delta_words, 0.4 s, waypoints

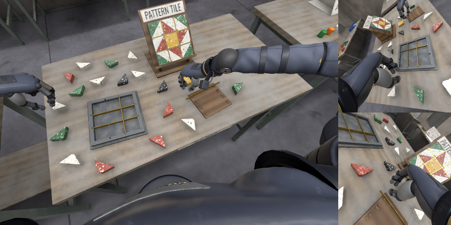R 78 534 415, -2 100 1, -82 -3 57, 13, tips 15 33 124, 24 61 126, 7 60 125, -10 40 66, -22 39 59. L -390 422 260, 0 100 0, -72 0 -70, 12, tips 16 -34 124, 24 -60 126, 7 -60 125, -10 -40 66, -21 -39 60. Base. Camera 611, 0 88 48, 100 0 0

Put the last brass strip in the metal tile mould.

R right 76 down 21 away 28 tipnear 1 cw 18 tipright 1 close 1t500500500i500500500m500500500r500500500l500500500 L right 0t500500500m500499501r500500500l500500500 B500500500
